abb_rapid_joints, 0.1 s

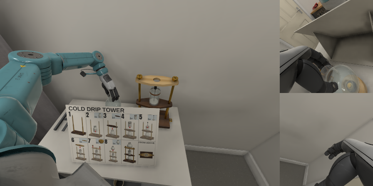R joints 104 60 -78 63 83 -70 3, 611 -490 397, 0 0 -100, 100 -1 0, 86, tips 15 -4 124, 24 97 126, 6 97 125. L joints 93 63 -107 60 135 -83 -112, 455 447 185, 0 0 -100, 16 99 0, 36, tips 15 -21 124, 24 -72 125, 7 -72 125. Torso joints 309. Base. Head 33 42. Camera 138 46 652, 62 40 -67, 54 -84 0
T_ROB_R: MoveAbsJ [103.6,59.9,-78.3,62.9,83.0,-69.9,2.9], vmax, fine, tool0;
T_ROB_R: g_MoveTo 85.6;
T_ROB_R: Set_thumb [15.3,-3.5,124.3];
T_ROB_R: Set_index [23.7,97.2,125.6];
T_ROB_R: Set_middle [6.3,96.9,125.3];
T_ROB_L: MoveAbsJ [92.9,63.2,-107.5,59.7,135.5,-82.5,-112.3], vmax, fine, tool0;
T_ROB_L: g_MoveTo 36.1;
T_ROB_L: Set_thumb [15.5,-21.0,124.3];
T_ROB_L: Set_index [24.0,-72.0,125.2];
T_ROB_L: Set_middle [6.5,-72.1,124.8];
Set_torso [309.3];
Set_base [0.0,0.0,0.0];
Set_head [32.9,42.0];

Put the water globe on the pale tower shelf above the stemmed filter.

T_ROB_R: MoveAbsJ [103.5,59.9,-78.3,62.9,83.1,-69.8,2.8], vmax, fine, tool0;
T_ROB_R: g_MoveTo 86.2;
T_ROB_R: Set_thumb [14.9,-4.4,124.3];
T_ROB_R: Set_index [23.7,97.9,125.5];
T_ROB_R: Set_middle [6.2,97.1,125.3];
T_ROB_L: MoveAbsJ [102.6,65.3,-110.4,63.3,135.2,-87.1,-107.4], vmax, fine, tool0;
T_ROB_L: g_MoveTo 21.3;
T_ROB_L: Set_thumb [17.6,-43.8,118.2];
T_ROB_L: Set_index [22.3,-59.4,122.3];
T_ROB_L: Set_middle [6.2,-60.4,120.9];
Set_head [32.8,42.0];
